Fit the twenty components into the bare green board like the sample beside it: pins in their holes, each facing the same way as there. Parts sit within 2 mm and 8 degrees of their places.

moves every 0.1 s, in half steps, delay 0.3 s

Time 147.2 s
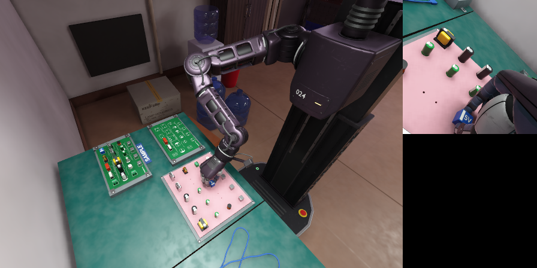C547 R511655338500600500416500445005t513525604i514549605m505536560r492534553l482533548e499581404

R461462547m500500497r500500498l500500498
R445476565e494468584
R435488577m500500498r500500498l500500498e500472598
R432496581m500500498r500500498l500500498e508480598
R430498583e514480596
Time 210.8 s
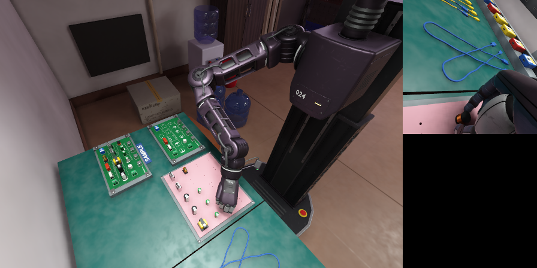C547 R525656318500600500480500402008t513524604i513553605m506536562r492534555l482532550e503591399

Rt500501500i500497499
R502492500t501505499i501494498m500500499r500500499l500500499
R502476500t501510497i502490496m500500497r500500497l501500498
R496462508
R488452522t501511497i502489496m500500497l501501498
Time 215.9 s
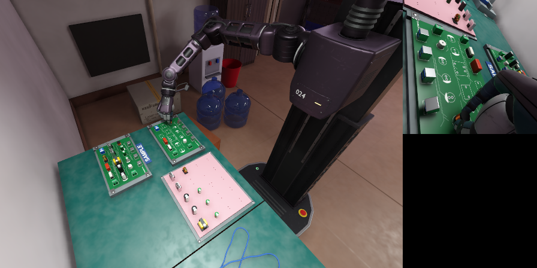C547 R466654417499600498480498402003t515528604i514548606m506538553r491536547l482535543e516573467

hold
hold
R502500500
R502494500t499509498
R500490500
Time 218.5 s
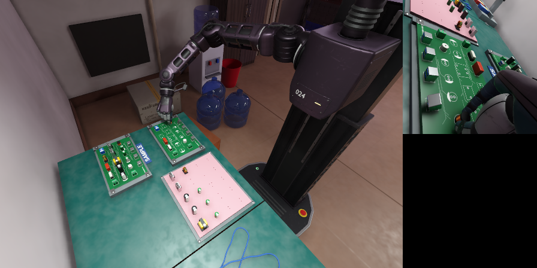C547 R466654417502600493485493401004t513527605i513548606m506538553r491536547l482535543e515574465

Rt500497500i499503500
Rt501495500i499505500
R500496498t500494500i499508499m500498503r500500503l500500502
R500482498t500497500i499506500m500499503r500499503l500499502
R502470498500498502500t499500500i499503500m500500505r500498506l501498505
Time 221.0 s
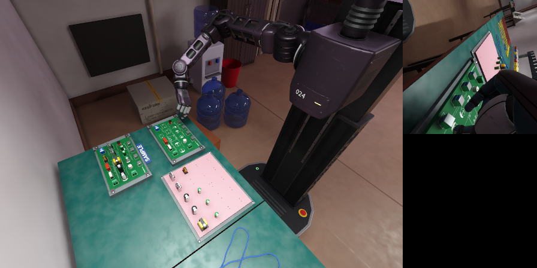C547 R479646419463589475557500418012t513522605i512557606m505536562r491534556l482533550e526569477

R494532496
R494538494496498504500
R496532494
R498518498
hold
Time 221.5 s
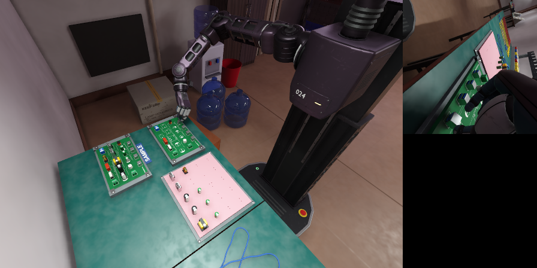C547 R478652418462589473558499418012t513522605i512557606m505536562r491534556l482533550e523571474

hold
Rt500505500i501493500
hold
Rt500505500i501493500
Rt500505500i501493500
Rt500503499i500495499
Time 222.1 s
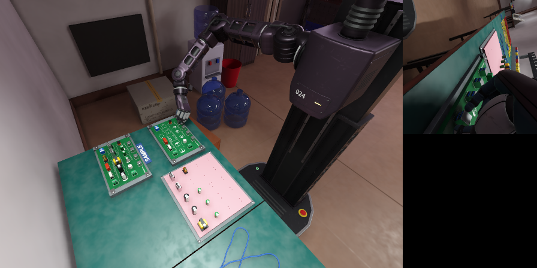C547 R477654418462588472558499418008t513524605i513554606m505536562r491534556l482533550e522572473

Rt500507498i501491497m500500498r500500498l500500499
R500496498t501511496i502488495m500500497l500500498
R502484498t501512496i502490496r500500497
R502470496t502514496i502489496m500500497l501500498
R500466496504500492500t501513496m500500497r500500498l501500498
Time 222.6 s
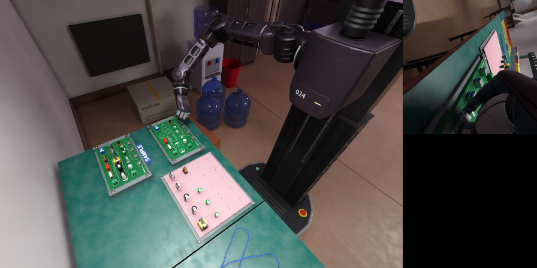C547 R477654418462588472558499418004t512526605i513549606m505536562r491534555l482533549e523572473

R498470496510502484500i502488496r500500498
R496478496516502476500
R496486494521502472500m500500497r500500498l500500498
R496494492523502470500
R494500492523502470500e461502461
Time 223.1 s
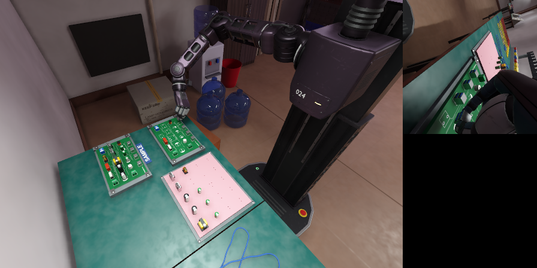C547 R477647418468592477557499418003t512527604i514549606m505537557r492533552l483533546e523570474

R494504492521502470500t502512497m500500498r500501498l500501498
R496508494519502472500
R500520496514502480500
R500526498m500501499r500501499l500501499
R502518498502500498500
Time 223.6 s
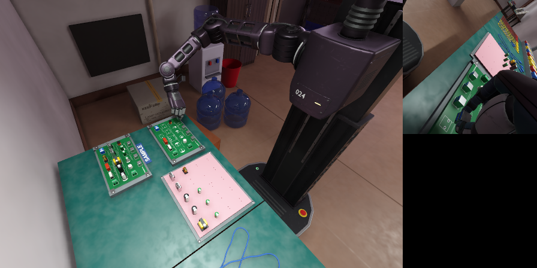C547 R477647417493600495555500417003t512527604i514549606m505537554r492534549l482534544e514572464

hold
hold
Rt503512496r500501499
hold
R500500500500504500500
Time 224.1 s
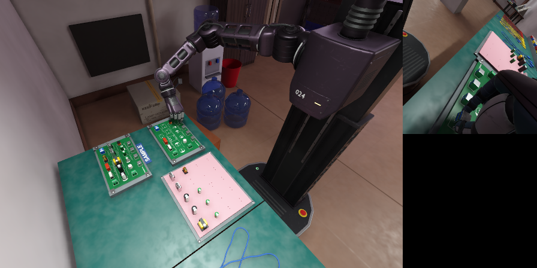C547 R477651417500600500555500416004t512527605i514549606m505538553r492535548l482535543e511573461

R500504500498508500500
R500506500496510500500
R502506500
R502506500
R502506500
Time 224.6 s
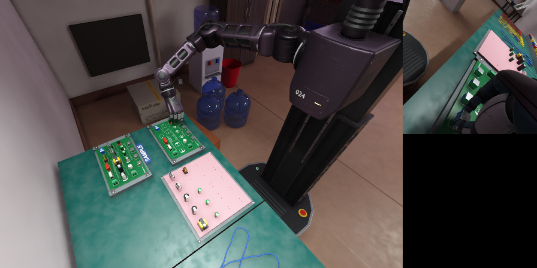C547 R477652417500600499552499415004t514528605i514549606m505538553r492536547l482535543e512574461

R502508498
R502508498
hold
R502504500
hold
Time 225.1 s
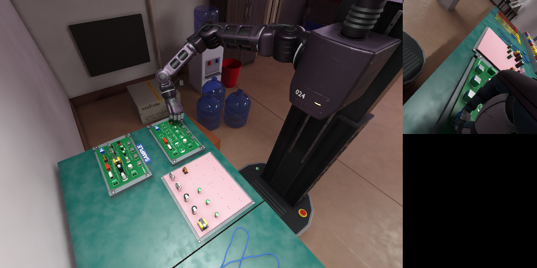C547 R477654417500600498550498414003t514528604i514550606m505538553r492536547l482535543e512575461

hold
R502498498t501508498i501490497
Rt500503499i500497499
Rt500499500i500501500
Rt500497500i500503500
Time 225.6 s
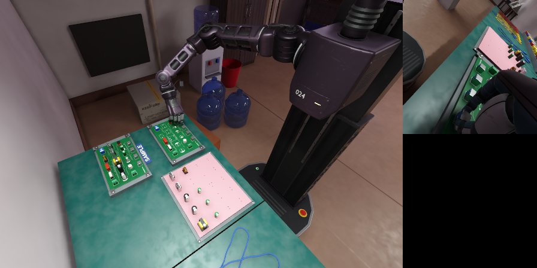C547 R477654417500600498550498414004t514528604i514550606m505538553r492536547l482535543e512575461

Rt500495500i500505500
R502496500t500494500i499507499m500499504r500500501l500499503
R502482500t499498500i499504499m500499503r500498505
R502466496m500499507r500499504l500498505
R506456482500496500500l500499503
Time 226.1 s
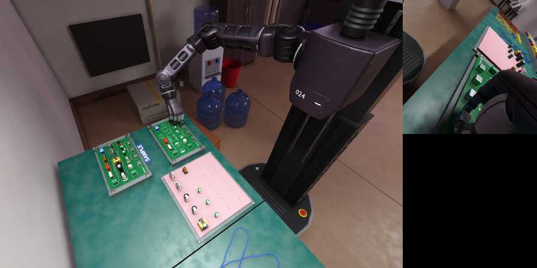C547 R477654417500600498551498414010t513524605i514554606m505538553r492536547l482535543e512575461

R513454462500494500500t500499500i500501500r500500502
R521466434502494500500m500500502l501500501
R530480413502492500500m500500502r500500502l501500501e478490474
R534490397500490500500l500500501
R534496393500490500500r500500502l500500502
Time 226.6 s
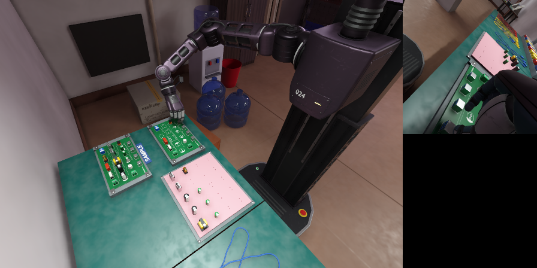C547 R478645412500600498553499415012t513522605i513557605m505536560r492534552l482533547e512572462

R536498391500490500500
R536498391500492500500
R536500391500492500500r500500501e467502429
R536500393500490500500e469500423
R536498393498490500500e474504419
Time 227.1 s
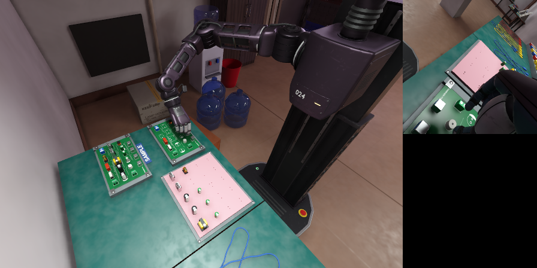C547 R487644386500600499560500420014t513521605i513558605m505536562r492534555l482533550e504572449

R536498391498490500500e478508416
R536500391500490500500e482508408
R536500391500490500500e488506406
R536498393500492502500e494502404
R536498393500492502500e500508400
